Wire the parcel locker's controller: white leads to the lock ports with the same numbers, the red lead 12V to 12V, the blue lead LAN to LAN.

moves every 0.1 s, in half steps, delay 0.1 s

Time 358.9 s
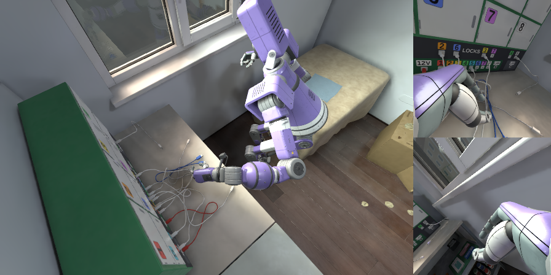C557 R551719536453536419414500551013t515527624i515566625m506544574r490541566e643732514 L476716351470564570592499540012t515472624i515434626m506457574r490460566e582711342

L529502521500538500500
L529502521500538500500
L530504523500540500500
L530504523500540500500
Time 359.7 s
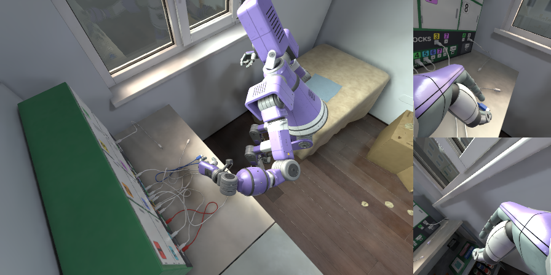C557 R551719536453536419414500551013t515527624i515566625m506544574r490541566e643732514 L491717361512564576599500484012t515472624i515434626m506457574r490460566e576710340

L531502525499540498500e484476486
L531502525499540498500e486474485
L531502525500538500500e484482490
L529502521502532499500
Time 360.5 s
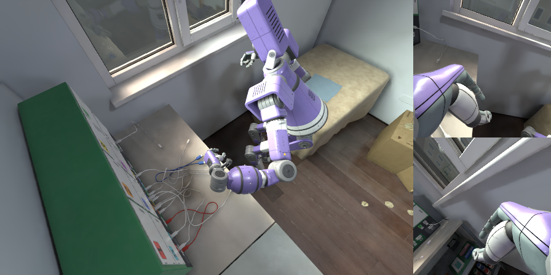C557 R551719536453536419414500551013t515527624i515566625m506544574r490541566e643732514 L504718369546564561580500440012t515472624i515434626m506457574r490460566e570705337

hold
hold
hold
B500503502
B501509507
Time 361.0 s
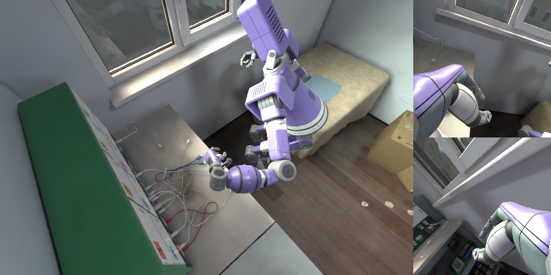C557 R551719536453536419414500551013t515527624i515566625m506544574r490541566e643732514 L505718370548564560578500438012t515472624i515434626m506457574r490460566e570705337

B501516512
B502522518
B502528522
B502532525
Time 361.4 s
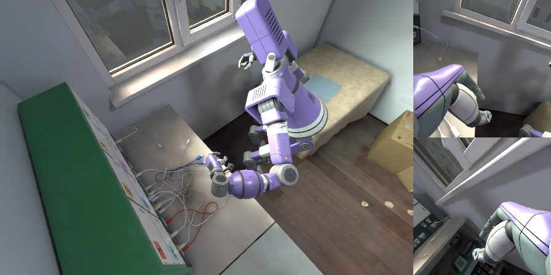C557 R546719529455536418412500548013t515527624i515566625m506544574r490541566e639732510 L506718362546564562580500440012t515472624i515434626m506457574r490460566e572705331

B502534526
B502535527
B502534526
L501500502 B502531525
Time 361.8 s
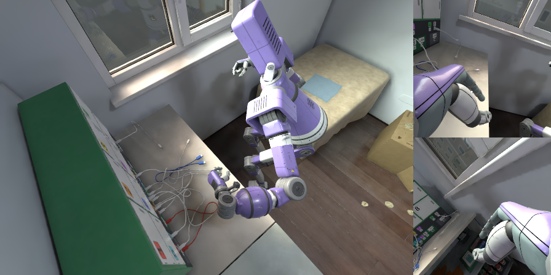C557 R534719509463536414408500540013t515527624i515566625m506544574r490541566e627732497 L508718339540564565585500448012t515472624i515434626m506457574r490460566e577706312

B502527522
B501521517
B501516512
B501508506
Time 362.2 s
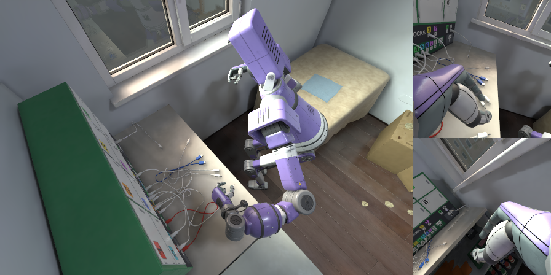C557 R527719495468536412406500535013t515527624i515566625m506544574r490541566e621732489 L511718324536564568588500453012t515472624i515434626m506457574r490460566e581706302

hold
hold
hold
hold
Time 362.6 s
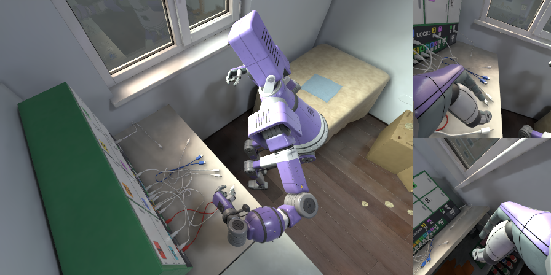C557 R526719494468536412406500534013t515527624i515566625m506544574r490541566e621732489 L512718323536564568588500453012t515472624i515434626m506457574r490460566e582706302

hold
hold
hold
L500512500
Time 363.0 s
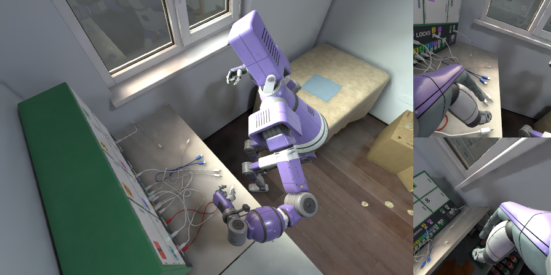C557 R526719494468536412406500534013t515527624i515566625m506544574r490541566e621732489 L512718322536564568588500453012t515472624i515434626m506457574r490460566e581706302

L499528498
L501546497
L501560497
L500566496
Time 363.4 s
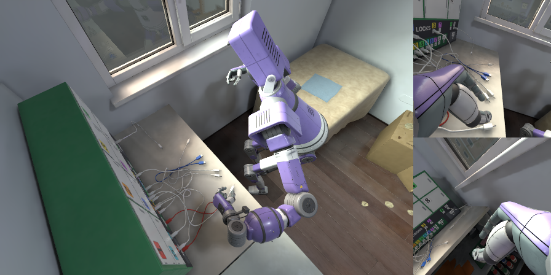C557 R526719494468536412406500534013t515527624i515566625m506544574r490541566e621732489 L512725322536564568588500453012t515472624i515434626m506457574r490460566e582707302

L501566497
L501552497
L500536500
L500520500
